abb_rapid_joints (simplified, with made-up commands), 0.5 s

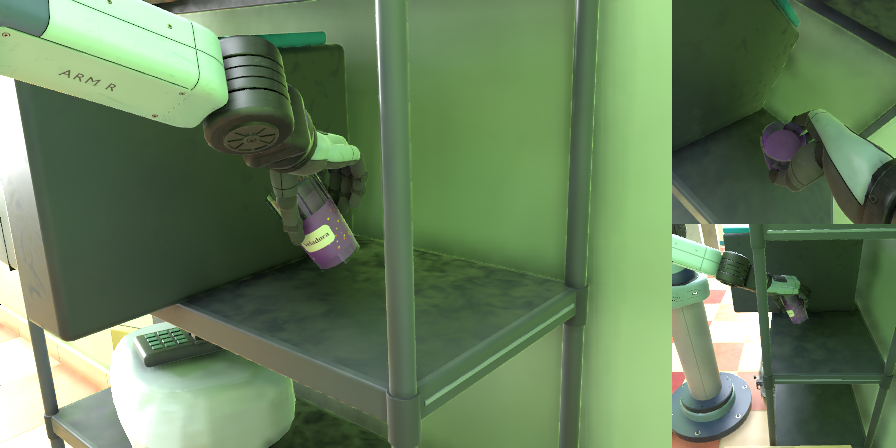R joints 42 74 71 103 -18 25 -60, 500 230 120, -6 38 -92, 30 89 34, 50, tips 14 15 124, 21 80 125, 4 80 125, -13 74 121, -28 76 109. Camera 659 -498 316, -17 95 -27, 99 16 -5
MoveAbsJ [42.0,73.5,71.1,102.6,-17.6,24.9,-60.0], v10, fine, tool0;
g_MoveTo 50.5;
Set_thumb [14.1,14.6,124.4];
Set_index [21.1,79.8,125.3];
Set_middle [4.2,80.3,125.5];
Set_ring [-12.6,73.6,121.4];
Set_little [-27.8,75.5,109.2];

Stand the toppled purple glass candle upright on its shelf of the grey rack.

MoveAbsJ [38.8,66.8,63.9,101.1,-8.4,21.5,-42.6], v60, fine, tool0;
g_MoveTo 35.8;
Set_thumb [14.7,48.7,115.5];
Set_index [20.3,61.2,121.5];
Set_middle [4.1,65.6,121.6];
Set_ring [-12.3,70.0,120.7];
Set_little [-27.8,75.4,109.2];
